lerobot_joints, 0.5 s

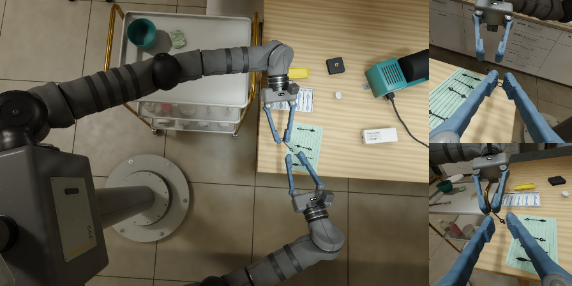R joints 59 12 -35 47 -104 91 -103, 696 3 117, 3 94 -35, 100 -4 -3, 22. L joints 66 17 -49 31 -93 108 -127, 676 73 106, -12 -94 -33, -99 12 2, 10. Camera 436 -2 1004, 3 12 -99, 97 -24 0
{"right_j1.pos": 58.9, "right_j2.pos": 12.3, "right_j3.pos": -35.4, "right_j4.pos": 46.6, "right_j5.pos": -103.7, "right_j6.pos": 91.1, "right_j7.pos": -103.1, "right_grip.pos": 18, "left_j1.pos": 66.3, "left_j2.pos": 16.8, "left_j3.pos": -49.2, "left_j4.pos": 31.2, "left_j5.pos": -93.5, "left_j6.pos": 107.9, "left_j7.pos": -126.7, "left_grip.pos": 8}

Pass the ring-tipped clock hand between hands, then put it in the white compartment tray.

{"right_j1.pos": 60.4, "right_j2.pos": 9.0, "right_j3.pos": -36.5, "right_j4.pos": 41.4, "right_j5.pos": -103.6, "right_j6.pos": 90.7, "right_j7.pos": -104.1, "right_grip.pos": 18, "left_j1.pos": 66.3, "left_j2.pos": 16.8, "left_j3.pos": -49.2, "left_j4.pos": 31.3, "left_j5.pos": -93.5, "left_j6.pos": 107.8, "left_j7.pos": -126.6, "left_grip.pos": 7}
